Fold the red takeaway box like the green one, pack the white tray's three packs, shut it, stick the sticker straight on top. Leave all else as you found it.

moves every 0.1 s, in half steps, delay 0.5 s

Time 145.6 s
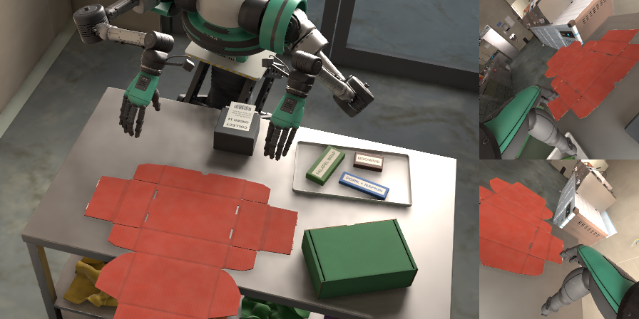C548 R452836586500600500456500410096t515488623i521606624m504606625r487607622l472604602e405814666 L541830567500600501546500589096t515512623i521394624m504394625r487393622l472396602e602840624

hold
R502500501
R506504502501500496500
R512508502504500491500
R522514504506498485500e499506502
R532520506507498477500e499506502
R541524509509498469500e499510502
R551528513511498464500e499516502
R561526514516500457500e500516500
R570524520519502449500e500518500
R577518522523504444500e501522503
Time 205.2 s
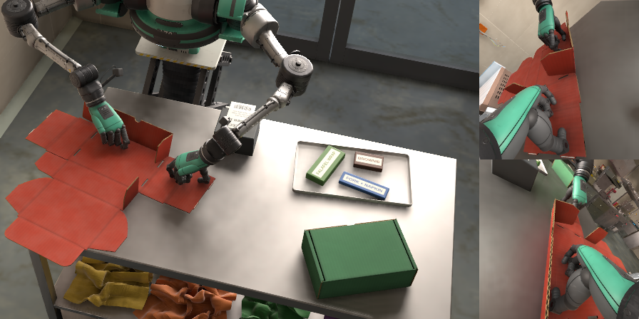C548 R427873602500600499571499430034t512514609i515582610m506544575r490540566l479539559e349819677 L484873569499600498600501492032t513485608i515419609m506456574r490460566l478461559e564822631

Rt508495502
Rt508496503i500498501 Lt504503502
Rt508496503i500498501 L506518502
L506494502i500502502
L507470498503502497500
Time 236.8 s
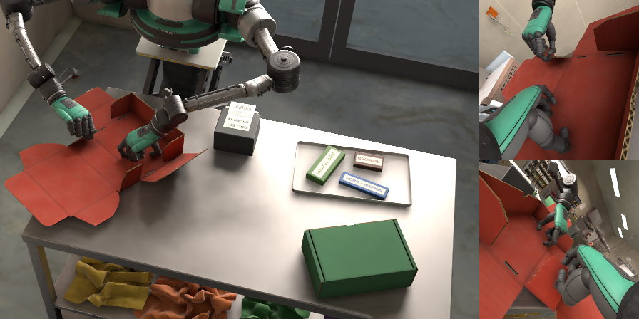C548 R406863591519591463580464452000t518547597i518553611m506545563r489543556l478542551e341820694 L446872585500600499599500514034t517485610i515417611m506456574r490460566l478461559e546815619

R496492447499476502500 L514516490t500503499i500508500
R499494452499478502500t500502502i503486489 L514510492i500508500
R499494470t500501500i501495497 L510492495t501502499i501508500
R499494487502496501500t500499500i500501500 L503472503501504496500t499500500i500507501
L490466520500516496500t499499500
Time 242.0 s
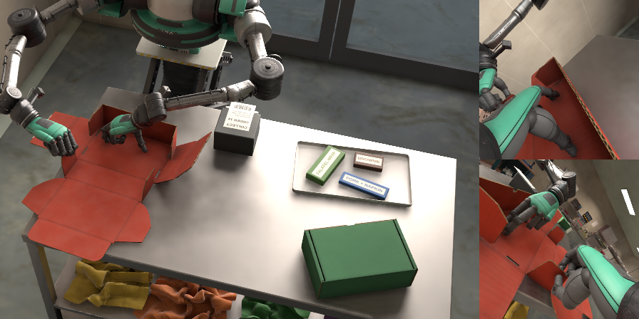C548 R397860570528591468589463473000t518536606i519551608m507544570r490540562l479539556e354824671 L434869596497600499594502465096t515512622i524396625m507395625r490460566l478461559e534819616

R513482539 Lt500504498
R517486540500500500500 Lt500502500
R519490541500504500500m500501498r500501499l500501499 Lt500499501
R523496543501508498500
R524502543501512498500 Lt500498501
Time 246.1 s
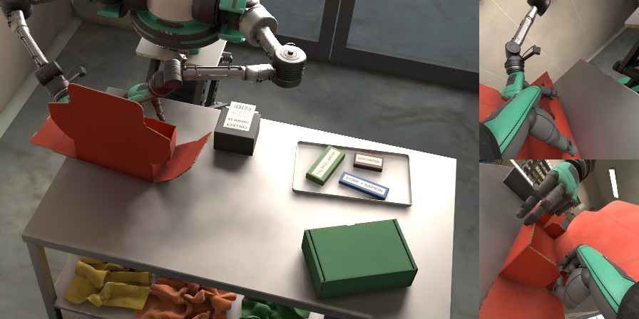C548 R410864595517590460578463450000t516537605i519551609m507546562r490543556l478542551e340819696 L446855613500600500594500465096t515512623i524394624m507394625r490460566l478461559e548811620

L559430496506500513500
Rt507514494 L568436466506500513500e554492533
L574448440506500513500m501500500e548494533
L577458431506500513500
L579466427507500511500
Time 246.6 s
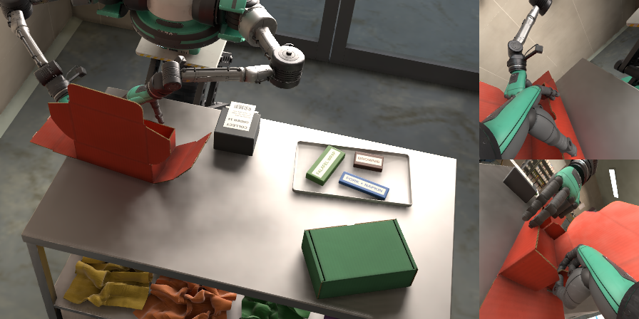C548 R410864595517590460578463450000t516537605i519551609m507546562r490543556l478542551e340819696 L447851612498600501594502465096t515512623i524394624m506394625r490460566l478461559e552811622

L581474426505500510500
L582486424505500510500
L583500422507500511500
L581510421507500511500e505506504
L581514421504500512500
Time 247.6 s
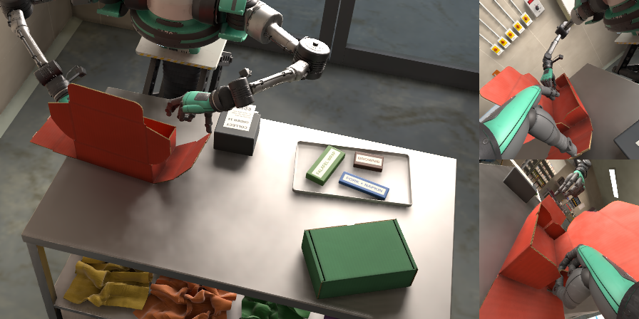C548 R410864595517590460578463450000t516537606i519551609m507546562r490543556l478542551e340819696 L485835583475596509590527467096t515512623i524394624m507393625r490460566l478461559e566812631

hold
Rt507513495i504484485 L500500496
hold
hold
hold
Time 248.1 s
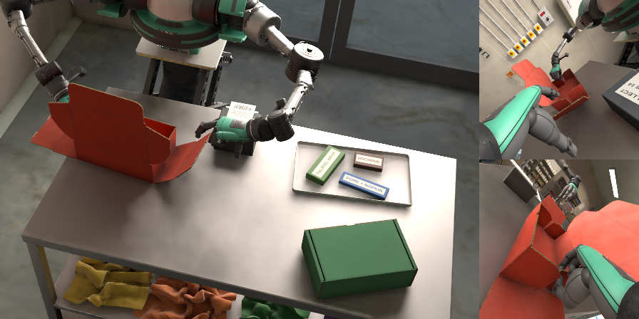C548 R410864595517590460578463450000t517537606i519551609m507546562r490543556l478542551e340819696 L505838564464593513587538468096t515512623i524394624m507393625r490460566l478461559e559815626

hold
L497502497
hold
hold
hold
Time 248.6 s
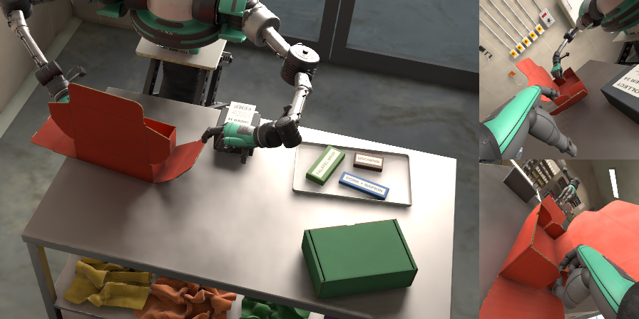C548 R410864595517590460578463450000t517537606i519551609m507546562r490543556l478542551e340819696 L506838563465593513587537468096t515512623i524394624m507393625r490460566l478461559e558814625

R499516497t507515493i505483483 L508526495t500495501i500510501m500506500e500502500
R499518497 L515554493500502500500t500489501i500516501m500512500e498510499
L518568492t500489501i500515501m500512500
L511564493t500487500i500513500m500512500
L487544501t500488500i500506500m500512500
L462520511t500490500i500506500m500511500
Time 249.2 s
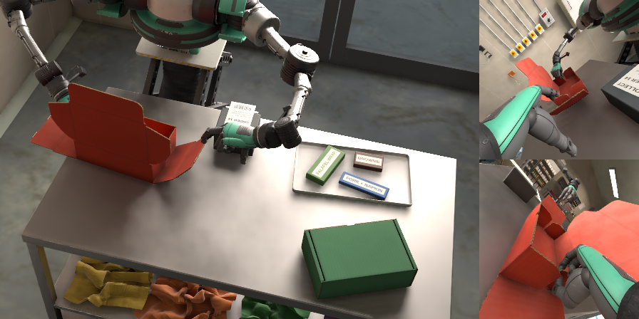C548 R410864595517590460578463450000t517537606i519551609m507546562r490543556l478542551e340819696 L506839563465593513587537468096t515511623i524396624m507394625r490460566l478461559e558814625

L441488521m500505500
L431464523i500503500
L424456525t500491499i500506500m500503499r500500498l501499499e506486502
L422460526t501484499i500508500m500507499r500500497l501499497e501486498
L419470527t500501500i500499500m500501500r500500501l500500501e497490497
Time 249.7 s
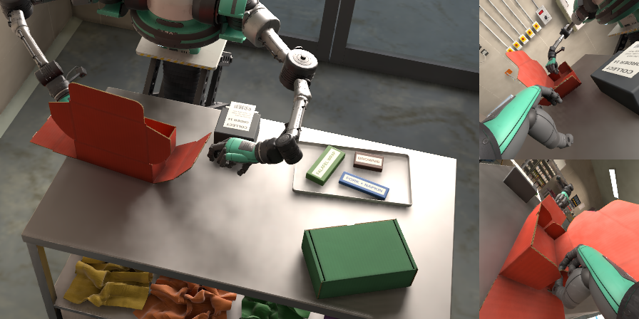C548 R410864595517590460578463450000t517537606i519551609m507546561r490543556l478542551e340818696 L507852563465593513587537467065t515494624i524415625m507412625r490460566l478461559e558818625

L417478529r500500502e493496495
L416488531499500497500m500496501r500500502l500500502e488496491
L416496531498500495500m500497501e485496490
L424506527t500501500e483500489
L435516520499500497500e483504489
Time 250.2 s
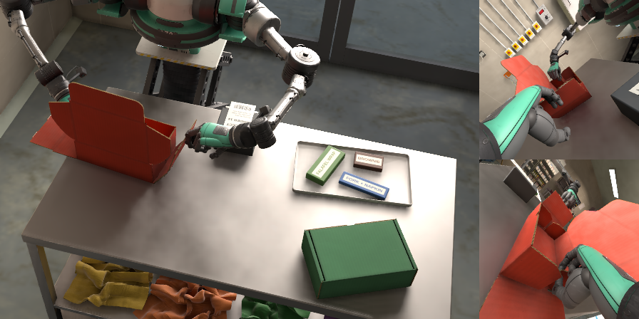C548 R410864595517590460578463450000t517537606i519551609m507546561r490543556l478542551e340819696 L487843570466593513587537467043t516480624i524423625m507421625r490460564l479461558e559816626

L444526518499500497500m499498500
L449532515498500495500
L456542514496500492500
L466546511497500490500i500498500m500497500
L481534506
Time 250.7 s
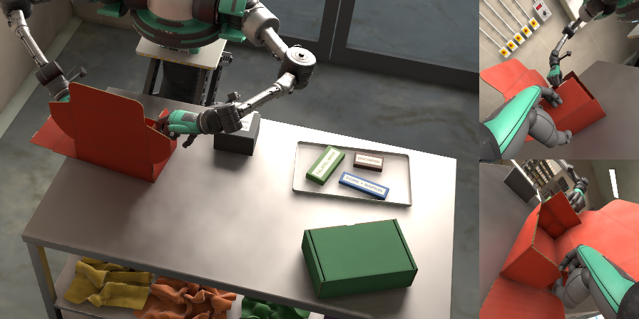C548 R410864595517590460578463450000t517537606i519551609m507546561r490543556l478542551e340818696 L468842578469594512588534466057t515489624i524418625m507417626r490460566l479461560e555816624

Rt507515494i505482482 L494516500499500497500
hold
Lm501499500
L499502497499500497500t500497500i500503500m501502500
L497510497495500485500t500495500i500505500m500505500
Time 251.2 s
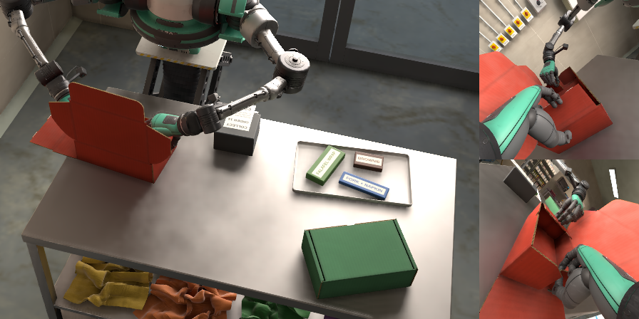C548 R410864595517590460578463450000t517537606i519551609m507546561r490543556l478542551e340819696 L459851582474596510590528466058t515489624i524417625m506416625r490460566l479461560e552818622

L496520499490500471500t500495500i500505500
L496524499486500463500t500496500i500505500m500505500e477468487
R497514497 L499526497487500461500t500501500i500505500m500505500e476466489
R497508497 L499524497486500463500i500505500m500505500
R499502497 L496524499486500463500i500505500m500505500
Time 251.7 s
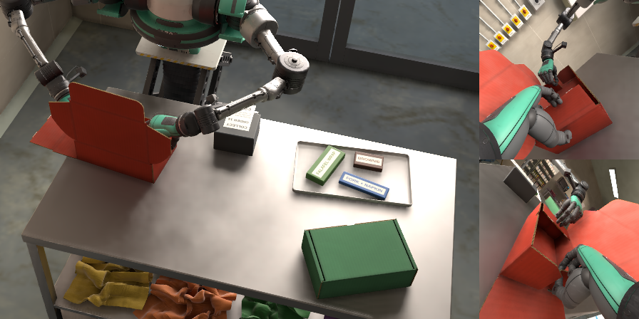C548 R410864595517590460578463450000t517537606i519551609m507546561r490543556l478542551e340819696 L459852581477597508591524465055t515487624i524418625m506416625r490460566l479461560e551818622

R499502497 L496520499486500463500t500492500i500502500m500502500r500500499l500500499
L498516499486500463500r500500498l500500498
L500514500488500470500t500491499i500502500m500502500r500500497
L500514500491500478500t500493499i500504500m500504500
L501514498m500504499l501500499
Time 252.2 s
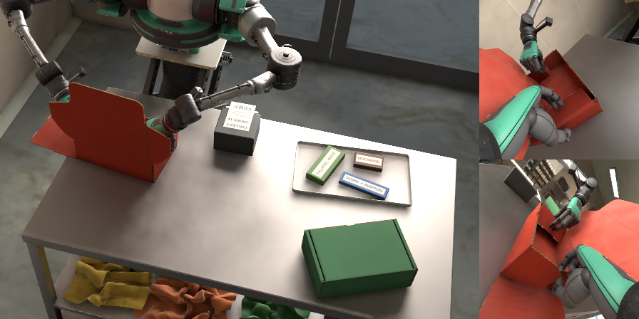C548 R410864595517590461578463450000t517537606i519551609m507545562r490543556l478542551e340818696 L460858581509599497593490464048t515487624i524425625m506423625r490460566l479461560e544811618

L503514499498500495500t500494499i500504499m500504499
L503512499t500492499i499504499m500504499r500499499l500499499
L502510501t501492499r500499498
L500510500t501491499i499503500m500503500l500499499
L500510500t501491499i500505500m500504500l500500499
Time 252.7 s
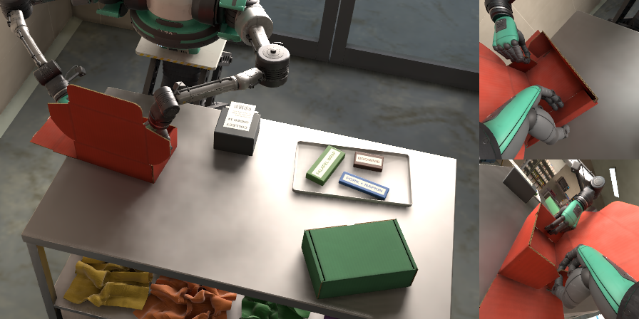C548 R410863595517591461578463450000t518537606i519551609m507545562r490543556l478542551e340818696 L460861580532594488588466466035t515478624i524429625m506426625r490460563l479461557e537807616

L503510499t501490498i500505500m500504499r500500499
Lt501488497i500506499m500505499l500500499
L503512499t501487497m500506499r500500499
L504512500t501487497i499507499l501500499
L505512498t501485496m499507498r500499499
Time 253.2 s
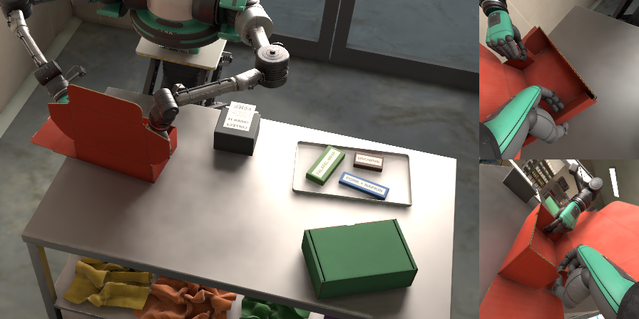C548 R410863595517591461578463450000t518537606i519551609m507545562r490543556l478542551e340818696 L461863580532594488588465467027t515474624i523432624m506430624r490459562l479460556e537808616

hold
L507512498t501483496i499508498m499508498r499499498l500500499
L508512496
Lt502482495i499509498m500509497l500499499
L508512496t502481495i499510498m500510497l500499499
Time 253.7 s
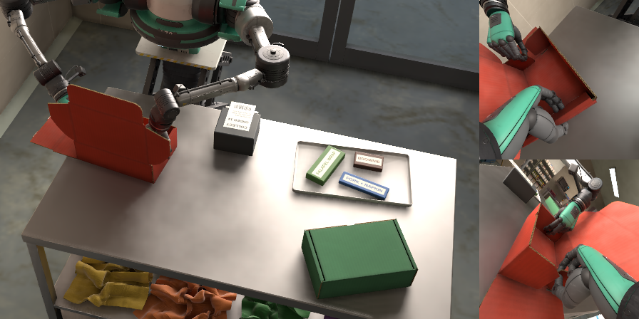C548 R410863595517591461578463450000t518537606i519551609m507545562r490543556l478542551e340818696 L461863580531594488588466466026t515473623i523433625m506431624r490458560l479460555e538808616

L508512496t502480494i499511497r500500499
Lm500511496
L508510496t502479493i499512497m499511496l500500499
Le502494501
Lt502477492i499512497m499512496r500499499
Lt502477492i499512497m500512496l501500499
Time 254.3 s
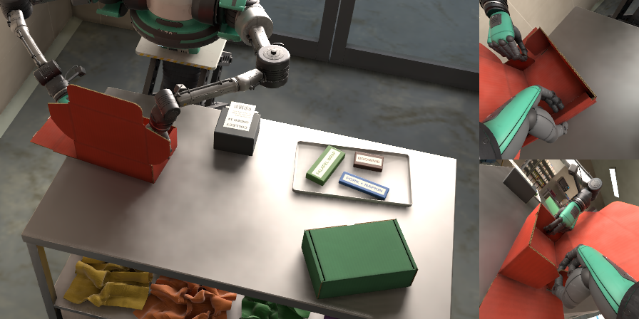C548 R410863595518591461578463450000t518537606i519551609m507545562r490543556l478542551e340818696 L461863580531594488588467466025t515471623i523433625m506431624r490458559l478459553e538808616

Lt502477491i499512496m500512496r500499499
Lt503476490i499512496m500511496r500500499
Lt503477491i498511497l500499499
Lt503477491m500507498r500500499
Lt502482494i499506499m500504499
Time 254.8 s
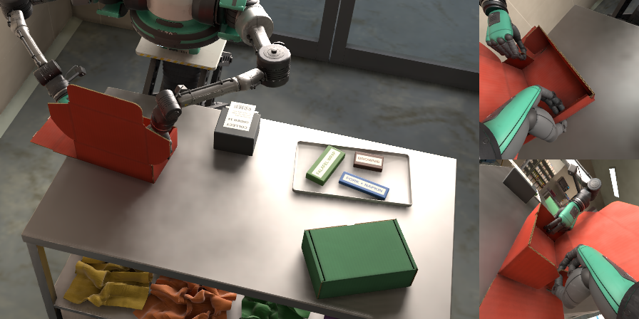C548 R410863595517591461578463450000t518537606i519551609m507545562r490543556l478542551e340818696 L462864580532594488588466467015t515467622i523438624m505437623r490458558l478459552e539807616

L497502501t501488496i500503499m500501500
L497502501t500494499i501500500m500499501
Rt506514495i506482481 Lt499498500i500498501m500497502
L497500501t500491497i500502499m500500501
Lt502480492i499507497m500506497r500501501l501501501
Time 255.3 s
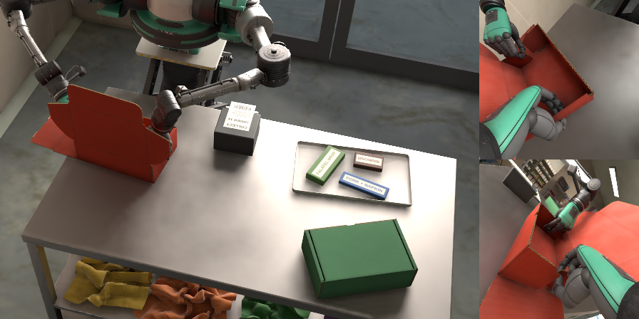C548 R410863595517591461578463449000t518537606i519551609m507545562r490543556l478542551e340818696 L463864580533594487587465467006t515464622i522443623m506443622r490457556l478458551e538807616

Lt503475489i498511496m500509495
Lr499500500
Lt503475489i498511496m499509496
Lt503474489l500499499
hold
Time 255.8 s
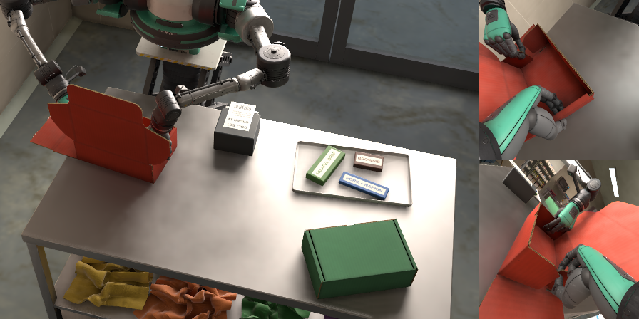C548 R410863595517591461578463449000t518537606i519551609m507545562r490543556l478542551e340818696 L463864580533594488587465467008t515465623i523442624m506441624r490457556l478458551e538807616

Lr500500499
Lm500509496
L496502500
L497506501t503476490
L498512499
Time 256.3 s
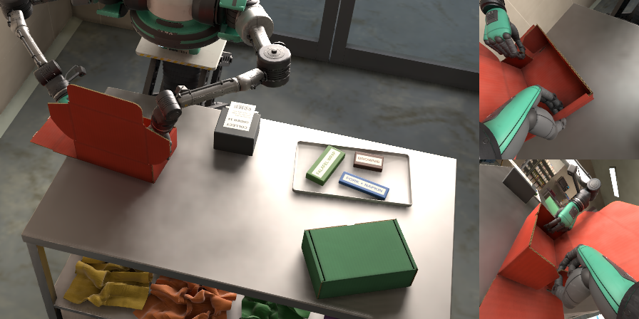C548 R410863595517591461578463449000t518537606i519551609m507545562r490543556l478542551e340818696 L463864580533594488587465466006t515464623i523443624m506442623r489457556l478458551e539807616

L498516499
Lt501485495i499506498m499505498
L500506500t500497499i500501500m500501500
L501492498502500501500t500500499i500498501m500498501
L503476497504500508500t500500499i500498500
L505464498505500515500t500499500
L507460498510500525500t500499500
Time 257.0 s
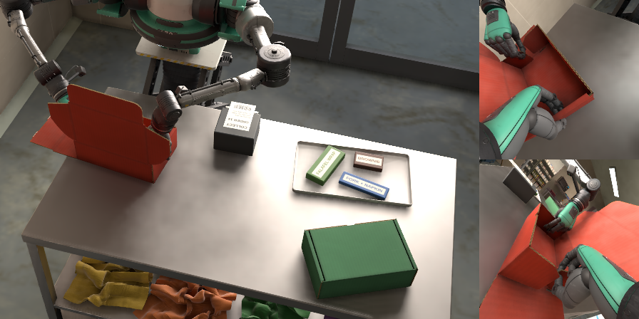C548 R410863595517591461578463450000t518537606i519551609m507545562r490543556l478542551e340818696 L462864580532594487588466467006t515465623i523444623m506443622r489457555l478458550e539808616

L510466497513500533500
L510474495514500537500
L510484497514500537500e534520513
L508492496514500537500e531524514
L508500496516500538500t500499502i501495502m500496502r501503511l501503509e529530515
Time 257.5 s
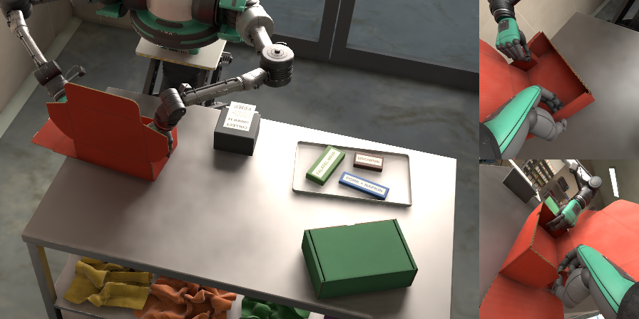C548 R410863595518590461578463450000t518537606i519551609m507545562r490543556l478542551e340818696 L463859580523597491590475465010t515466623i523441624m506441623r489457555l478458550e542808617

L508508496516500538500
L508510496513500533500t500498501
L505510498508500520500t500494500
L502508501503500510500t500494500
L500508500502500505500t501498500i500502500
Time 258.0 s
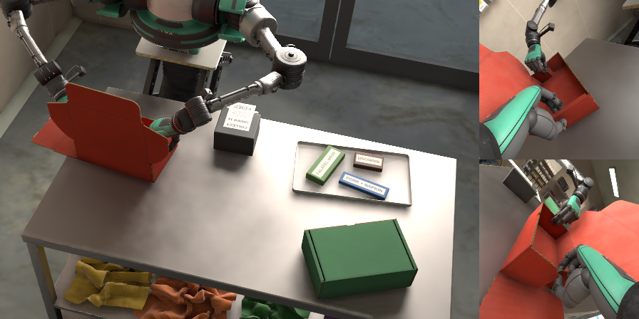C548 R410863595518591461578463450000t518537606i519551609m507545562r490543556l478542551e340818696 L464855579490599504593510464010t515466623i523441624m506440624r490458557l478459552e551814621

L500508500t501491496i499506498m500504498r500500498l500500499
Lt502481491i498511496m500509496r500500497l500500497
L497502501t503472486i498514495m499513494
Lr500500497l501499497
Lt503475488r500500497l501499498
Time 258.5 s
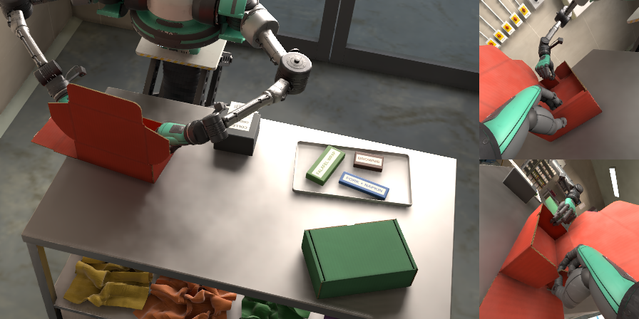C548 R410863595517591461578463450000t518537606i519551609m507545562r490543556l478542551e340818696 L464857579473596510590528466011t515463625i524437626m506437625r490460566l479461559e554819623

Ll501499498
Lr500500497l500500498
L498502499l500500498
L498508499
L497514501r500499497l500499498
L497520501
L497526501
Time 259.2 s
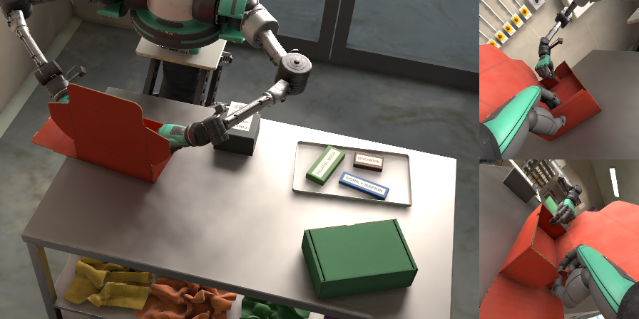C548 R410863595517591461578463450000t518537606i519551609m507545562r490543556l478542551e340818696 L464857579473596510590529466004t515459623i524440625m506440624r491460561l479460555e554820623

L497532501
L497534501r499499499l500499499
L496534500
hold
hold
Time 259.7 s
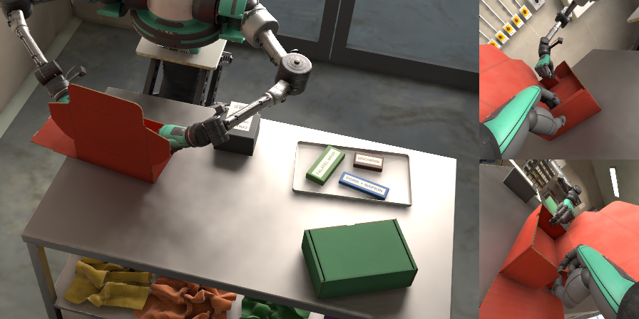C548 R410863595517591461578464450000t518537606i519551609m507545562r490543556l478542551e340818696 L465858579472596510589529466004t515458623i524440625m506439624r491459557l479459552e554821623

L493532502500502496500r500498499
L492532504499502491500t502484493i498511496m500511496
L492534504500500489500t502489496i498509497m500509497
L490536503500500489500t501492498i498508498m500507498
R499504497 L490532503498500489500t501493498i499506498m500506498
L492530504498500489500t501494499m500505499
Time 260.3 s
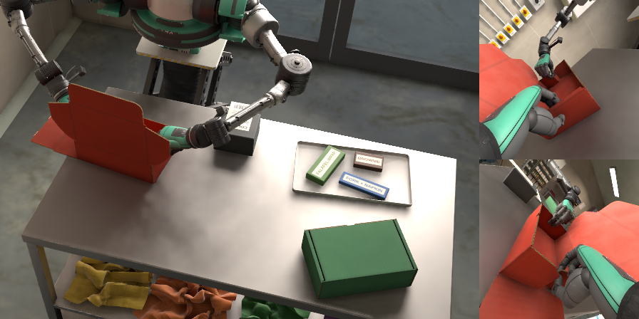C548 R410863595517591461578463450000t518537606i519551609m507545562r490543556l478542551e341818696 L465859579472595509589530466003t515456622i524438625m506438624r490458556l478458551e554821624

L493530502t501494499i500504499m500504499
L495530502t501495498m500503499
Lt501495498i499503499
hold
Rt505514495i506481480
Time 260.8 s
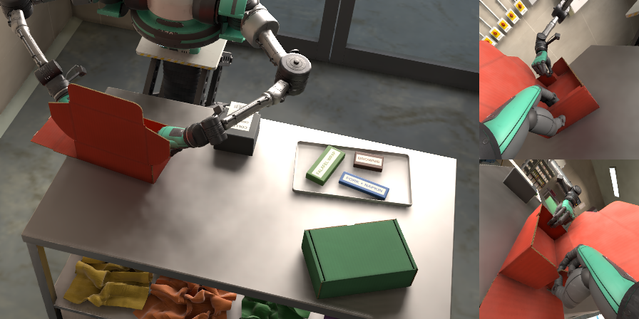C548 R410863595517591461578464449000t518537606i519551609m507545562r490543556l478542551e340818696 L464860579478597506591523465005t515459623i523439625m506438624r490457555l478458551e554820623

Rt504510497i504486487 Lt500495499r500500502
R494502498t501503499i501495496 L495520502i500502500m500502500
R492502499t500499500i500501500m500500501 L495514502
R490500498t500498500i500501500m500500501 L495506502r499500502l500501501e491492495
R490498498t501497500i500502500m500501500 L497500501504502495500m500502499
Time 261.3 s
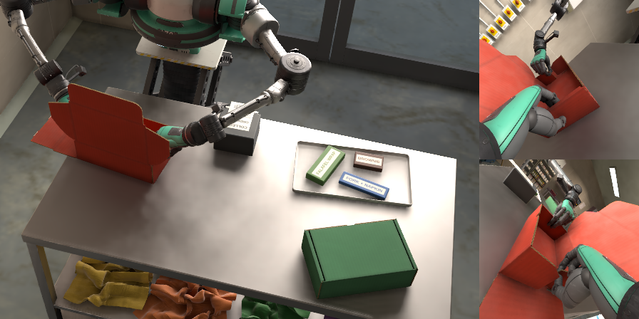C548 R410863595517591461578464449000t518537606i519551609m507545562r490543556l478542551e340818696 L464860579478597505591522465006t515460623i523439625m506439624r490457554l478458551e554820623

R489496500t501497501i500502500m500500499 Lt501496499r500500502
R493496502t500494500i499508500m500500502r500499502l500499501
Rt499490501i498514499m500499505r500498503l500499503
R499500502t498491500i498513499m500499506r500498507l500498503 Lt501495498i499503499
Rt499495500i499508499m500500506r500500504l501498506
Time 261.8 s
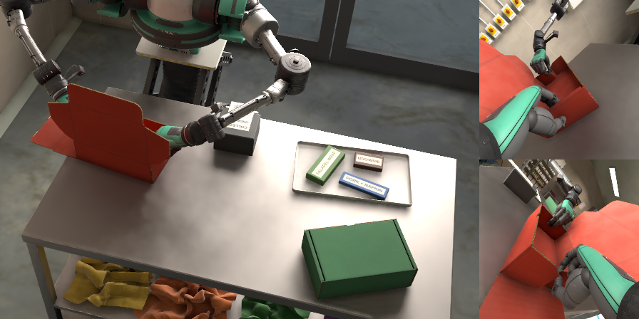C548 R408863595518591462578463449000t518535606i519552609m507545563r490543556l478542551e340818697 L464860579480598507591521465006t515460624i524439625m506439625r490457556l478459551e553819623

Rt500500499i500503499m499500506r500499503l501499504
Rt500502499r500500502
Rt500502500l500500502
Rt500501500m500500504r500500502
Rm500500505r500500502
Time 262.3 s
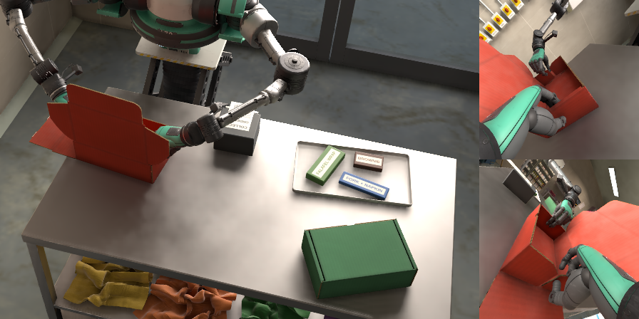C548 R407863596518591462578463449016t517524607i517567608m507544568r490541562l478540554e340818698 L464860579481598507591521465006t515460623i523439625m506439625r490457557l478459552e553819623

R495482502506496502500t500496500i500504500l501500501 L500496500t500498500i500502500m500501500
R486446508515490506500m500499505l501500501 L500490500t500499500i500501500m500500501
R468428518523486507500t499494500i499505500m500499501r500499501 L500484500t500501500i500499500m500499500
R445442533527484508500t499495500i499505500m500499499 L500480500t500501500i500498500m500498500
R424470544527484508500t499496500i499504500m500500498 L500478500t500502499i500497499m500497499
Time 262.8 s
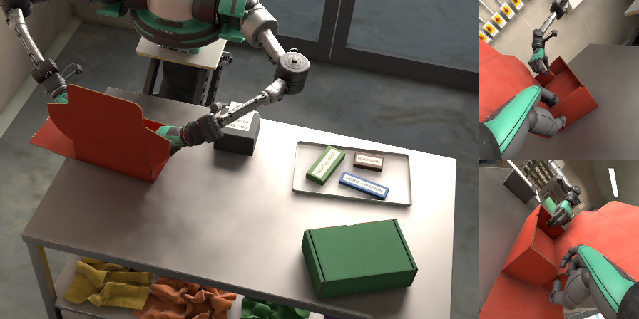C548 R407862596518591462578463449015t517526606i517568608m506544572r490541564l478539558e340818698 L464860579481598507591521465006t515460623i523439625m506439625r490457557l478459552e553819623

R414486547527484508500t499494502i499506501m500500498 L499478502t500503500i500497500m500497500
R411508544522486508500e496490518 L499470502t500512500i500492500m500492500r500501502l500500501
R413528538517490506500t499495503i499504503 L500454500t500518501i500487500m500487500r500500504l501503503
R417548533511494504500 L501440498t500521501i500484500m500484500r500502506l501502505e497474497
R424562527i500501501 L500434500i500490500m500489500r500500504l501501503
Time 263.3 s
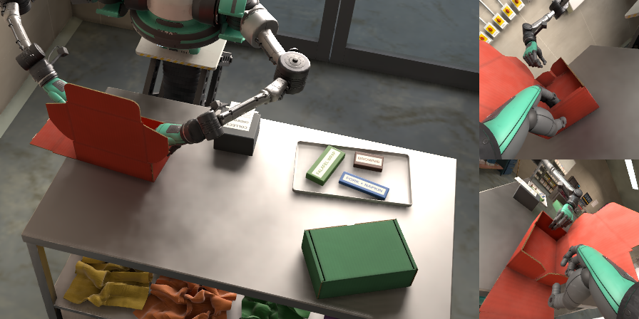C548 R397850602516597480585477453025t516519606i516575608m506543575r490540566l479539559e340814699 L464857579481598507591521465010t515462624i523437626m506437625r490457557l478459552e553817622

R441556521 L479454505498500495500m500496500l500500502
R471532510 L444490513494500483500r500500502l500500502
R491508501 L417526516490500475500
L412546512489500472500e427484473
L433564507491500479500r500501501l501500502e441496480
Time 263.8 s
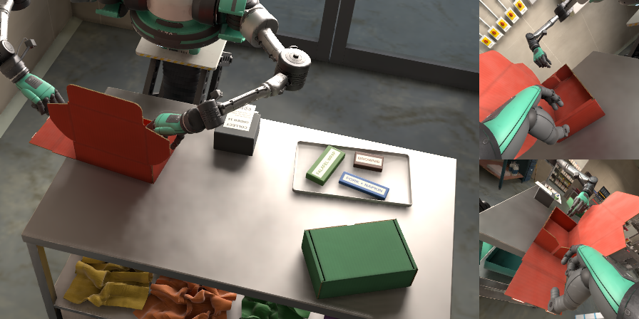C548 R376858612513599494589486458033t515513610i515580611m506543574r490540566l479539559e338814705 L464845579481598507591521465048t515484625i523420626m506420625r490459562l479461556e552813622

L463578503495500490500r500501501e466516489
L489572502e491526496
L500540500r500500501l500500501
L502510501
hold
